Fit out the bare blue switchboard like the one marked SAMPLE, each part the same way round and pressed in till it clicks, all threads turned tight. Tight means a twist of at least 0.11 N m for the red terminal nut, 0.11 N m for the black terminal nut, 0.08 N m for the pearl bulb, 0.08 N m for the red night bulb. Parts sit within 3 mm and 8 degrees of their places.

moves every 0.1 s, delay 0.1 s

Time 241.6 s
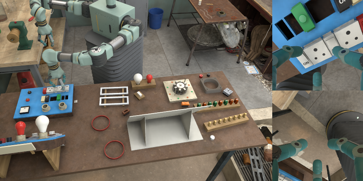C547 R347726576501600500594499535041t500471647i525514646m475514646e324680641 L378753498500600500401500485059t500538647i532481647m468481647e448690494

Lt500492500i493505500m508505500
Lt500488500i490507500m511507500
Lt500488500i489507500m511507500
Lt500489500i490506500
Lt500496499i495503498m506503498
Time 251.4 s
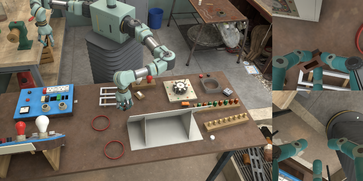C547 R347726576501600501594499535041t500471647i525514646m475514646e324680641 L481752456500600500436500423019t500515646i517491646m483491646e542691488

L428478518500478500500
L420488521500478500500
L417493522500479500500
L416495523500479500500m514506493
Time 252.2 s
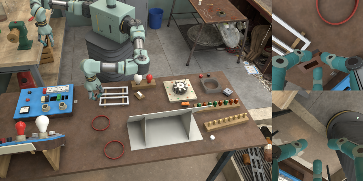C547 R347726576501600501594499535041t500471647i525514646m475514646e324680641 L433745468501600500477500403019t500515646i517491646m483491646e499691478

L416496522499478500500t500492496i486505494
L417497522499479501500
L421499521499479501500
L433506519500483501500
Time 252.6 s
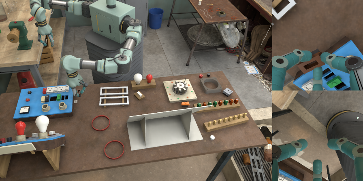C547 R347726576501600501594499535041t500471647i525514646m475514646e324680641 L407744475501600500500500400019t500514646i517490646m483491646e473691482

L447514515500487500500
L467519510500492500500
L484518505
L495512502499498501500
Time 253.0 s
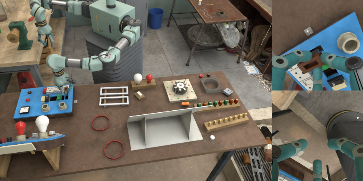C547 R346726577501600500594499535041t500471647i525514646m475514646e324680641 L390748479501600500514500401019t500514646i517490646m483491646e459694488

hold
hold
hold
Lm514505493
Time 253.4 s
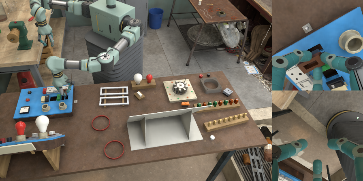C547 R347726576501600500594499535041t500471647i525514646m475514646e324680641 L389751479501600500516499401019t500514646i517490646m483491646e459696488

hold
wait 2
L503499500
L504499500
hold
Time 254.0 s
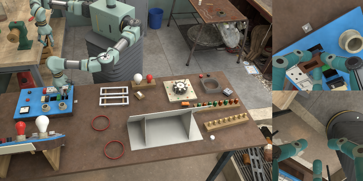C547 R347726576501600500594499535041t500471647i525514646m475514646e324680641 L390751479501600500516499401019t500514646i517490646m483490646e460696488

hold
hold
hold
L501499499
L501499498501500500500t500493497i485505493m515505493
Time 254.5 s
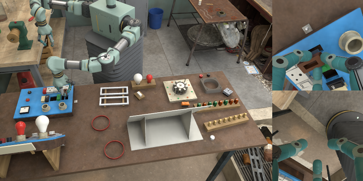C547 R347726576501600500594499535041t500471647i525514646m475514646e324680641 L390751479501600500516499401019t500514646i517490646m483490646e460696488

L501500497
L502500497
L502503498501500500500
L502506499
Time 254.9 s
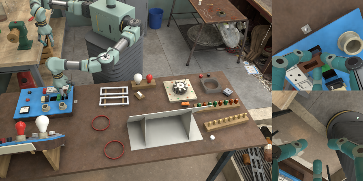C547 R347726576501600500594499535041t500471647i525514646m475514646e324680641 L390751478501600501516500401019t500514646i517490646m483490646e460696488

L501509499
L501511500
L501510500
L502508501
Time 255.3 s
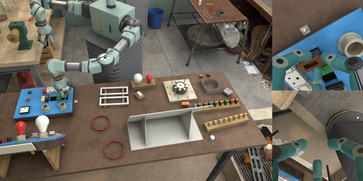C547 R347726576501600500594499535041t500471647i525514646m475514646e324680641 L390755478501600501515501401019t500514646i517490646m483490646e459698488

L502506501
L502504501
hold
hold
